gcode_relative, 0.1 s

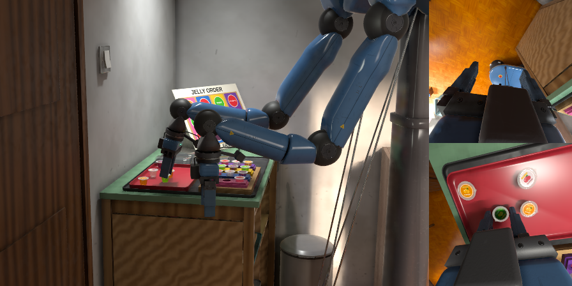R 649 -212 43, 23 -7 -97, -27 -96 1, 39. L 546 224 58, 0 0 -100, 0 -100 0, 94. Base. Camera 680 1712 524, -10 -98 -19, -99 10 1

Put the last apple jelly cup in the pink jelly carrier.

T1 G91 G1 X-0.2 Y-0.1 Z-0.6
